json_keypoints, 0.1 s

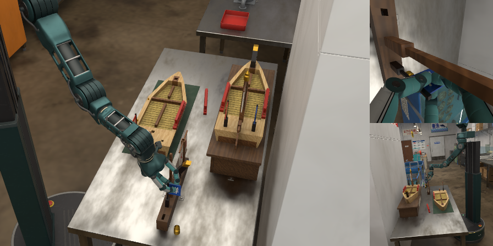R 443 -447 158, 56 -27 -78, 39 -75 54, 1, tips 0 -7 153, 7 4 152, -9 5 153. Base. Camera 214 -1454 1294, 19 74 -64, 97 -23 2
{"arm": {"points": [375.3, -414.6, 251.3, 438.7, -439.4, 152.0, 446.8, -454.8, 163.2], "thumb": [0.0, -7.2, 152.8], "index": [6.8, 3.9, 151.7], "middle": [-9.4, 5.5, 153.2]}, "base": [0.0, 0.0, 0.000]}

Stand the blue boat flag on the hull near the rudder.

{"arm": {"points": [375.3, -414.7, 253.7, 431.7, -425.9, 144.6, 454.0, -468.6, 175.5], "thumb": [0.0, 20.0, 131.7], "index": [-28.5, -16.4, 119.3], "middle": [28.4, -16.5, 118.2]}}
